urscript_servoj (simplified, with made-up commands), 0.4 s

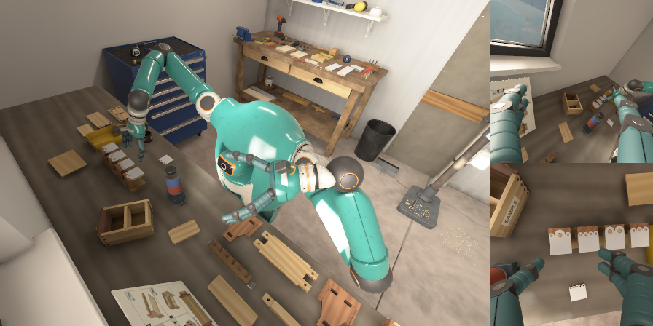R joints 65 116 -50 139 -88 71 -40, 340 -383 1012, 27 -12 -96, -3 -99 11, 80, tips 0 -50 146, 12 47 146, -12 48 147. L joints 49 69 30 137 -78 76 -47, 352 185 1293, 61 -74 -29, -66 -68 33, 126, tips 0 75 145, 12 -74 147, -12 -74 147. Torso joints 468. Base. Camera 593 401 1673, -57 -44 -69, -67 73 9
right: servoj([1.1334, 2.0232, -0.8684, 2.4271, -1.5388, 1.2381, -0.7063])
right: rq_move(93)
right: set_thumb([0.000, -0.050, 0.146])
right: set_index([0.012, 0.047, 0.146])
right: set_middle([-0.012, 0.048, 0.147])
left: servoj([0.8477, 1.2083, 0.5200, 2.3846, -1.3598, 1.3265, -0.8212])
left: rq_move(0)
left: set_thumb([0.000, 0.075, 0.145])
left: set_index([0.012, -0.074, 0.147])
left: set_middle([-0.012, -0.074, 0.147])
set_torso([0.468])
set_base([0.000, 0.000, 0.0000])

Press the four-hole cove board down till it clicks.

halt
